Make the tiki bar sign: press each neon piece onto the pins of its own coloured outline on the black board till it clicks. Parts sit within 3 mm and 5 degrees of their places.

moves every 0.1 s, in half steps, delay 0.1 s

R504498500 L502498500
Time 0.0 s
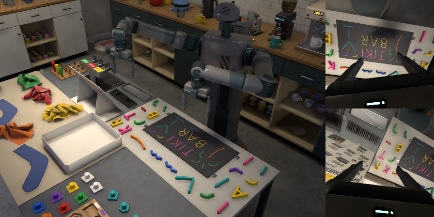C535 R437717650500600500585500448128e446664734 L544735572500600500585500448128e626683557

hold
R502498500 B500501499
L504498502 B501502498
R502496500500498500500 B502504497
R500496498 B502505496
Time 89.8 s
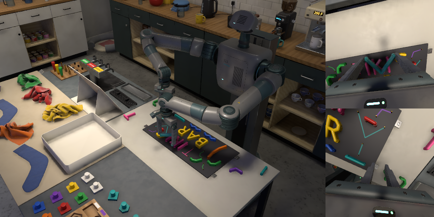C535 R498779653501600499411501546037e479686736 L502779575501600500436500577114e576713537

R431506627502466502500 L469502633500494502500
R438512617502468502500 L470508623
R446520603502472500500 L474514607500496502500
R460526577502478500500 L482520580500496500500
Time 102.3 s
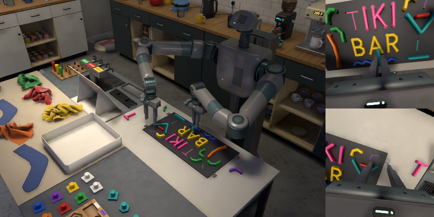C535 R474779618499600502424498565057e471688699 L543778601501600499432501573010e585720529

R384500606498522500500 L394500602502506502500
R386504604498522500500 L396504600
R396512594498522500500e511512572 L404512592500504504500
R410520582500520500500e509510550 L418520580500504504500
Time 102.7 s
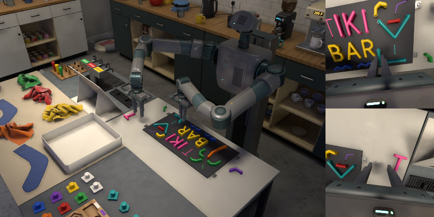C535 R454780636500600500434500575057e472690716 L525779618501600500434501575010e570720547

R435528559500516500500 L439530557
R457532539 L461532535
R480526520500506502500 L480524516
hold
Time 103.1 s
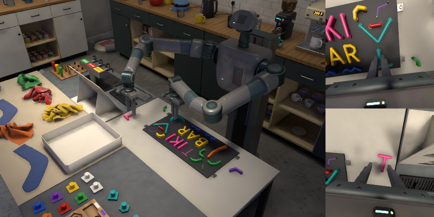C535 R444785644501600500439500579057e473692720 L516784626500600500435500576010e564722557

L500502500
hold
hold
hold
hold
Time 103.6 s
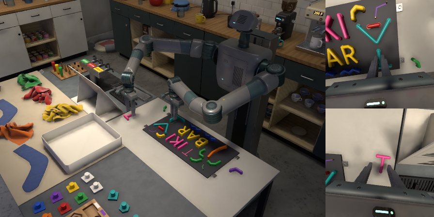C535 R444786644500600500440500580057e473692720 L516785627499600500435500576010e564722557

hold
R504496496 L504498498
R506496496 L506498496
hold
L504498498
hold
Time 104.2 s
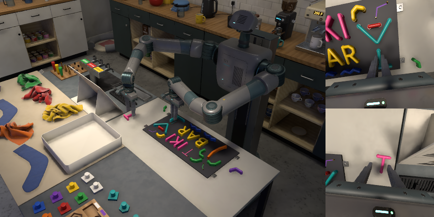C535 R444785644500600500440500580057e473692720 L516785626499600500435500576010e565722556

hold
R502512500 L502508500
R502526500 L502518500
R502536500 L502524500
R502534500 L502524500
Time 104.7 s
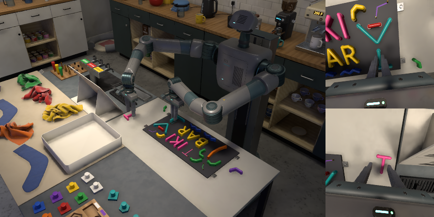C535 R444788644500600500440500580057e473694719 L516787626500600500435500576010e565723556

R502524500 L504528500
R502516500 L504532500
L504534498
R502502500500500500460 L504536498
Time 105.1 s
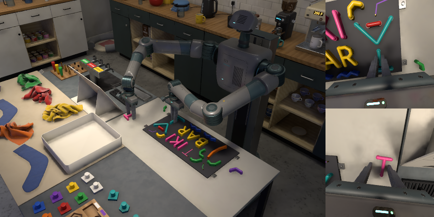C535 R444793644500600500440500580057e473696718 L516790626499600500435500576010e565725557

R502502498500500500460 L504538498
R500500498500500500461
L504524498
L504510498
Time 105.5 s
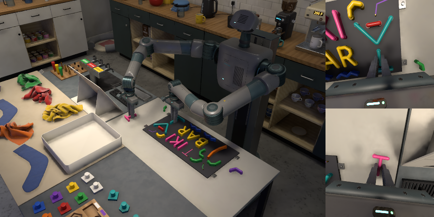C535 R445793644500600500440500580010e473696718 L516790626499600500435499576010e565725557

R500498500 L504506498
hold
hold
hold
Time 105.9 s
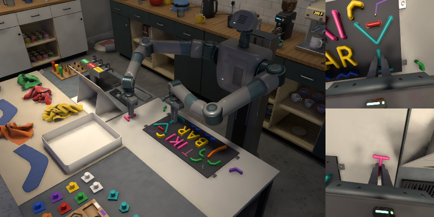C535 R444793643500600500440500580010e473696719 L516790626499600500435499576010e565725557

hold
hold
L504504498500502500510
R502496500 L504502498500502500507
R502480500 L502496500500500500500
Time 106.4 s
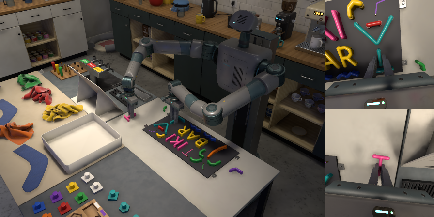C535 R444793644500600500440500580010e473696719 L516791626499600500436500577017e566726556

R504460498 L502488500
R516436488 L502476500
R531426473 L506462496
R559434447e493470464 L522446476500504500500
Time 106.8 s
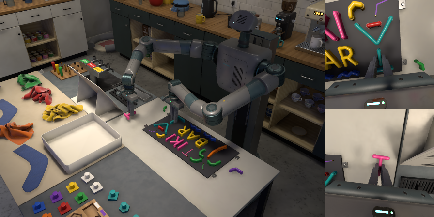C535 R446785642500600500440500580010e473693719 L516788626499600500435500576017e565724556

R580450422e491472446 L541438449500510500500
R598472406502498498500e488480426 L564448415500518500500
R606486402 L584464388500522500524
R608494402500496498500 L593480374500528498500
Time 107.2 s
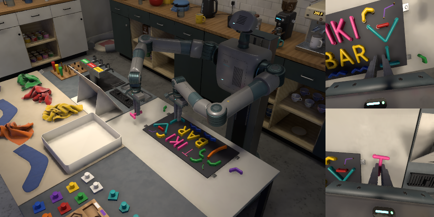C535 R461778628500600500439500579010e471688709 L525779614499600500442499581019e572719543

R608496402 L599490370500532498500
R606498402 L599498370500534498500
R606498400500498500500e500496390 L601500370500534498500
R608498400e506494382 L601500370500534498500
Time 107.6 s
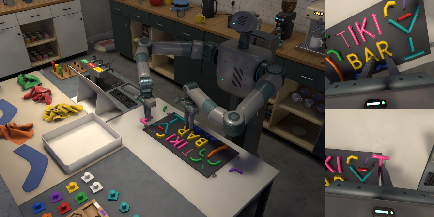C535 R479778611500600501438500579010e471688692 L542778592499600500459499591041e591718523

R608498400500498500500 L601500368500536498500
R608500400498498500500 L601500368500536498500
R606498400498496500500 L599498370498536498500
R606496400 L599498370498534498500
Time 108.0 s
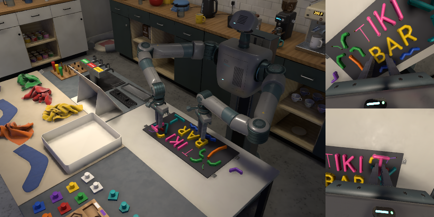C535 R497778593500600501437500578010e473688672 L559778569499600501479499598041e617715507

R606498402e537502375 L599498370498534500500e665474449
R606498402498498500500 L599498370500534500500e669474461
R606498402 L599498370500534500500e669470473
R606502402498496500500 L599502370500534498500
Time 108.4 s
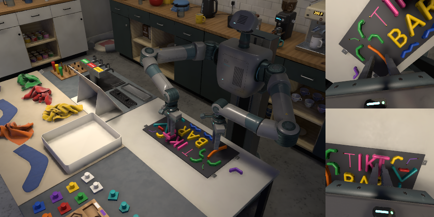C535 R515778576500600500436500577010e480688650 L576778546499600501499499600041e647711499

R602508404 L595506372498534498500
R592516414 L588514384498532498500
R579524426 L576520402498528500500
R557530447498498500500 L557528429498524500500
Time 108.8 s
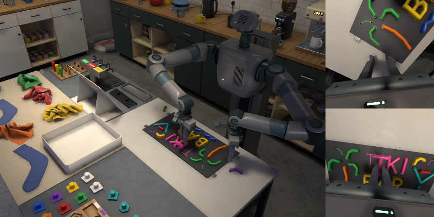C535 R531781561500600501435499576010e491691632 L591781526500600501518500598041e672708500

R537532467 L537532453498518500500
R520522484 L518524476
L508512492
hold
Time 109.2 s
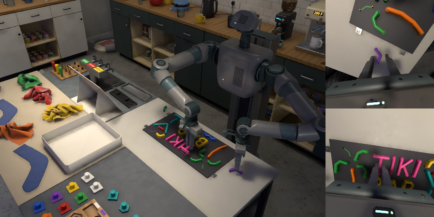C535 R536785556500600500434500575010e495694627 L596785519500600500526500597041e679709501

hold
L500498502
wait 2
R500500504
R498500506 L496498506
hold
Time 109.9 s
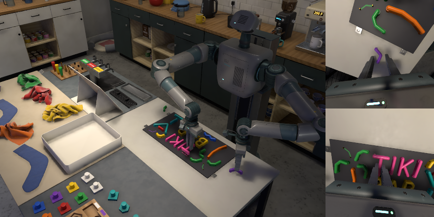C535 R536785556500600500434500575010e495695627 L596785519500600500525500597041e679709501

R498498506
R498498504
hold
hold
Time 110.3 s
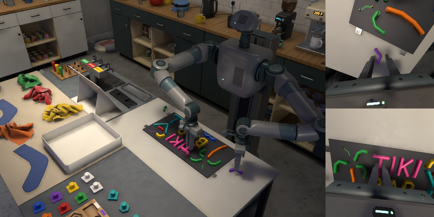C535 R536786556500600500434500575010e495695627 L596785520500600500526500597041e678709501

R500508502 L500512502
R500518502 L500526502502500498500
R500524502 L502534502
R500524502 L502534502
R500528502500500504500 L502526504
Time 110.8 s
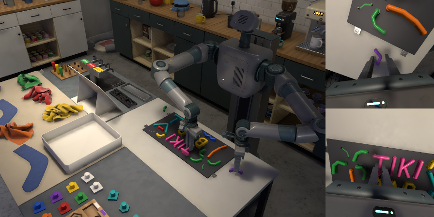C535 R536789556500600500434500575010e495697627 L596790519501600501525499597041e677711501

R502534502502500506500 L500518504
R500534502504500508500 Le494498498
R500540502504500508500 L498504502498500500465
R500542504
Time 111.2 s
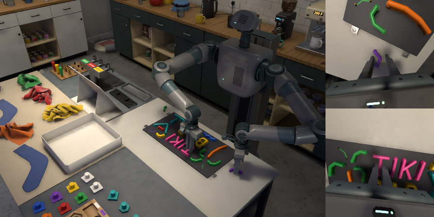C535 R536791556497600501434497575010e497698625 L596793520501600501526499597038e677711501

R500538504504500504500
R500522504
R500506504
R500504502e504492496
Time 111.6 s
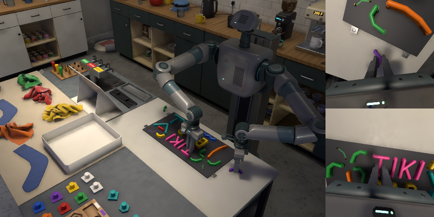C535 R536791556494600502434495575010e498698624 L596793520501600500526500597018e677711501

R500502502e504498496
Re504498496 L502500502500500500500
hold
hold
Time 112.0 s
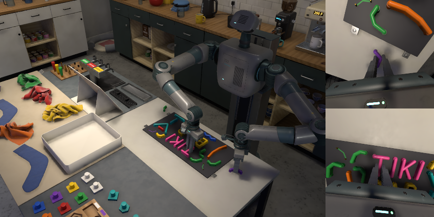C535 R536791556494600502434495575010e498696624 L595793520500600500526500597018e677711501

hold
R500502502500500500510
R500500502500500500507
hold
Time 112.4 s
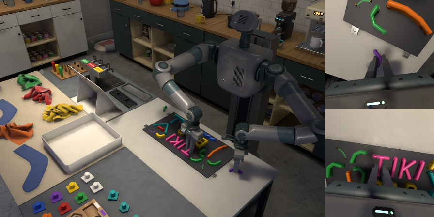C535 R536791556494600502434495575020e498696624 L596793520500600501526499597018e677711501

R502494502 L502496502
R502478502 L502480502
R500460506 L498460504500502500500
R491442530500498500500 L484438512500512500500
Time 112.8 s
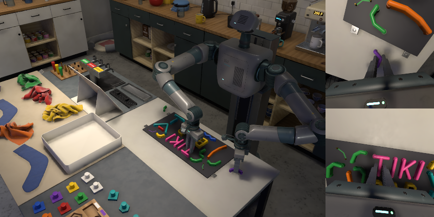C535 R536790556494600502434495575017e497695624 L596792520500600501526499597018e677710501

R481436560500494500500 L467426527500524500500
R468446599500488498500 L435434549500542500500
R461462627500484498520 L409452570500558500500
R455480647500482498500 L390474582500572500500
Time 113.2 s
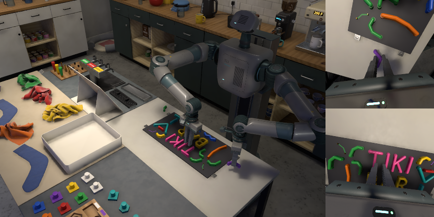C535 R533780567494600502431495572017e489688636 L589781525500600501541499591018e666707499

R453492653500480498500e431484631 L384486586500582500500e346504501
R453498655502476496500e437488637 L384494588500586500500e344502509
R453498655502476496500e443492647 L384496590500588502500
R453500655502476496500e453496651 L384498590500590502500
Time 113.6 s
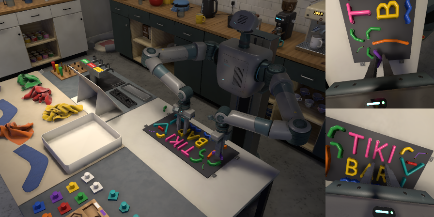C535 R524779592495600500423496563037e477685659 L569778539501600500579499562018e640708500

R453500655502476498500e461498657 L382498590500590502500
R453500655502476498500e471500665 L382498590500590502500
R453498655502476498500e482502674 L382496588500590502500
R453500655502476498500e494506682 L384498588500590502500
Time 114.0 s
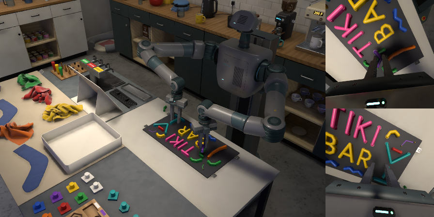C535 R516779618497600500414497551037e471684688 L548778554501600500599499513018e615708507

R455500653502476498500e508510686 L384498588500590502500
R455500651502476498500e522512694 L384500588500590502500
R457504649502478496500e538516693 L384498586500590502500
R461512637502480498500 L384498586500590502500
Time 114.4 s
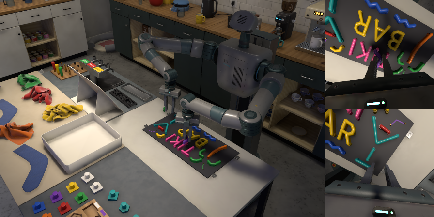C535 R507779644499600500408499538037e474686722 L528779569501600500592499460018e593707520

R466520619502482498500 L384498586500590502500
R478528588502484500500 L384498586500590502500
R485530558502488500500 L386498584500590504500
R493522530 L386502584500590504500
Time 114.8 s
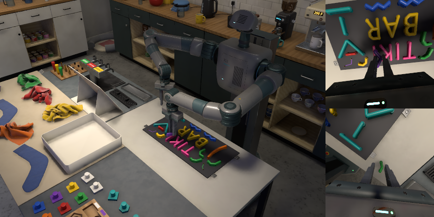C535 R501783664500600500404500528037e482691744 L507778584502600500558499419018e574706537

L388506582500588504500
L398514576500582502500
L411522566500572502500
L437530547500556502500
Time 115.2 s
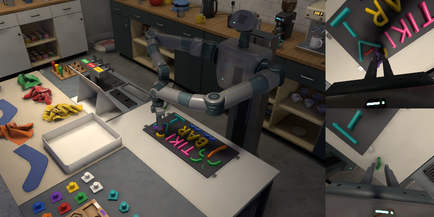C535 R500785666500600500404500527037e482692745 L488780598501600500511500401018e561706558

L459532531500542504500
L480524512500524504500
L492512504500512502500
hold
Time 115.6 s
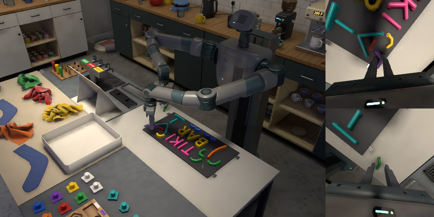C535 R500785666500600500404500527037e482692745 L481785603500600500487500401018e557709566

hold
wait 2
R502498500
L506498498
R504498498 L508498496
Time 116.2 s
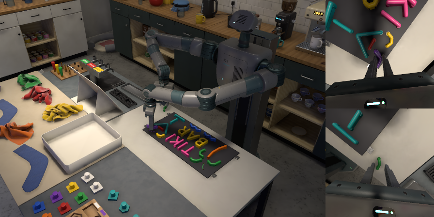C535 R500785666500600500404500527037e482692745 L481786603500600500487500401018e557709566

hold
hold
hold
hold
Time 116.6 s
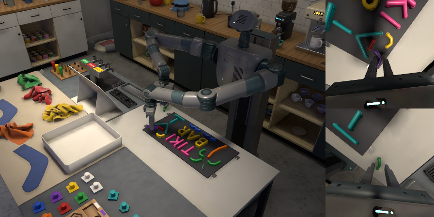C535 R500785666500600500404500527037e482692744 L481786603500600500487500401018e558709566

R502512498 L502506502498500502500
R504526498500498500500 L502516500498502502500
R504536498 L502524500
R502534500 L502524500
R502526500 L502530500496500500500
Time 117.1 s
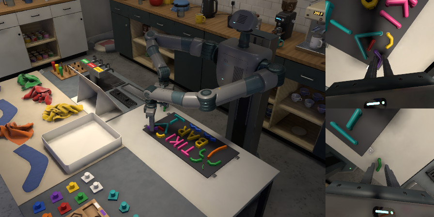C535 R501789666500600501403500526037e481694743 L481789603500600499486499401018e558711566

R502516500 L504534500492500502500
R502508500 L504536500488500502500
R502504500500500500463 L504540500488500502500
L504544500
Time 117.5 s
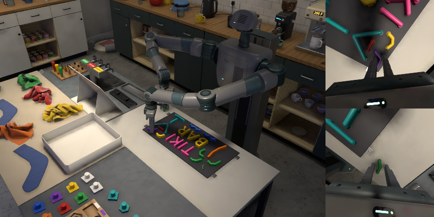C535 R501792666500600500403500526037e481695742 L481791603498600495486495401018e557711568

L504542500
L506524500
L506506500
L506502500
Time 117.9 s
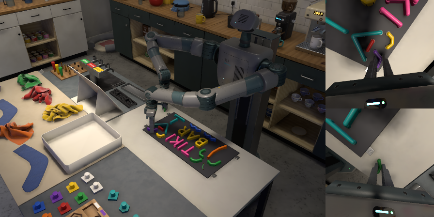C535 R501792666500600500403500526014e481695742 L481791603498600493486492401018e557711569

R500500500
hold
hold
L504500502500500498510
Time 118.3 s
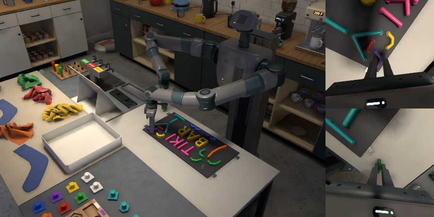C535 R501792666500600500403500526014e481695742 L481791603498600493486492401018e557711568

L504500502500500498507
L504498502
L504492500
L504478500
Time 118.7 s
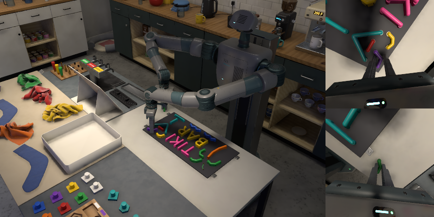C535 R501792666500600500403500526014e481695742 L481791603499600493486493401025e557710569

L504458498
L506428498500498500500
L514402494500496500500
L532380485500494500500
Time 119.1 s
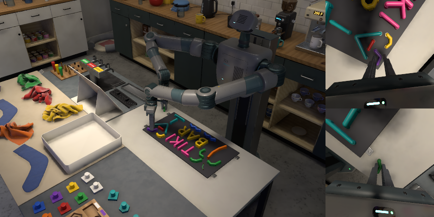C535 R501792666500600500403500526014e481695742 L482781603499600493487492401025e557704566

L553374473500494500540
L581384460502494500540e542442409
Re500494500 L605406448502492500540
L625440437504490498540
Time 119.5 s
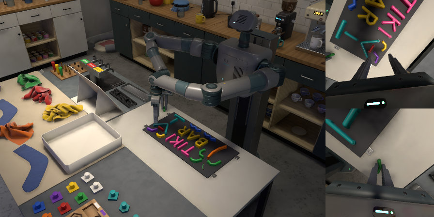C535 R501792666500600500403500526014e481695742 L493762597498600493490493401080e564693552

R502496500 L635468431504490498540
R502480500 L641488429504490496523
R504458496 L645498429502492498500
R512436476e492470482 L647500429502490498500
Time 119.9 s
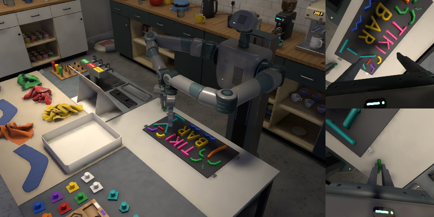C535 R501790666500600500403500526014e481694743 L516757585498600494496494400128e579692531

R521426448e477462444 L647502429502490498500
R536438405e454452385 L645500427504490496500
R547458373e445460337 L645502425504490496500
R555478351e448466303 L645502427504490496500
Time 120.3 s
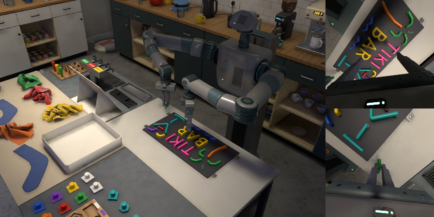C535 R505779653500600501403500526014e475687727 L540757573499600495502496400128e599692514

R559490343500498498500e464480295 L645504429502490498500
R561496343e480490300 L645500429502492498500
R561498345498498500500e496496308 L645500429502492498500
R561498345e512500312 L645500429502490498500
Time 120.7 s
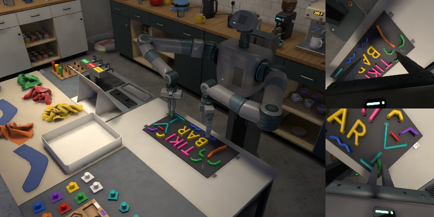C535 R515778626500600501403500525014e471684692 L564758561499600497507497400128e624693503

R561498343498498500500e524502319 L645500429502490498500
R559498343498498500500e535504329 L645500431504490498500
R559498345e543508341 L643500431504490498500
R559498345498498500500e553512347 L641500431502490498500
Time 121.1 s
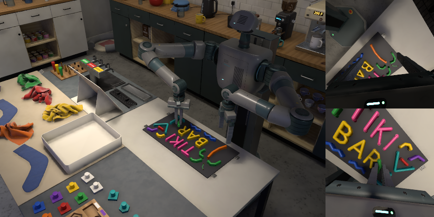C535 R525778599500600501403500524014e476684662 L588758548499600499513499401128e656694498

R557498345e561514355 L639498433502492498500
R557498345e569516361 L627498439500492498500
R555498345496498500500e577518366 L611498446500492498500
R555500347 L587498458500494498500
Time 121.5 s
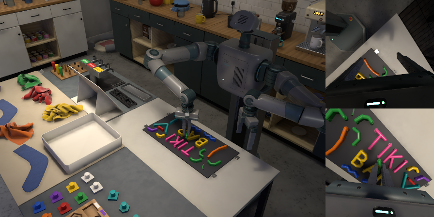C535 R536778571501600502403500523014e488686637 L611758537500600500518500402128e688694503

R553500347 L565498469
R553502347498498500500 L538498483500498500500
R553504349 L518498494
R549510361
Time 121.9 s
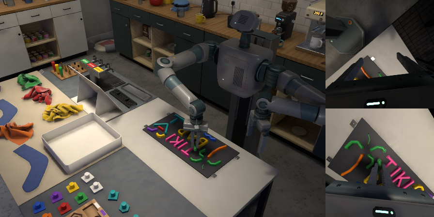C535 R545779545501600502402501522014e505691616 L619758533500600500519500402128e700695507

R540520381496498502500
R528530413 L500498504
R517532442
R505524470
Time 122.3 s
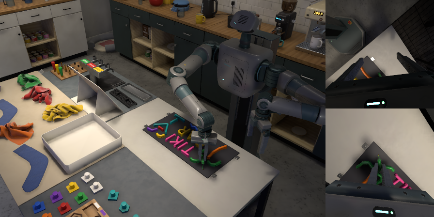C535 R552783527501600501402501521014e521697604 L619758533500600500520500402128e700695507

hold
hold
hold
hold
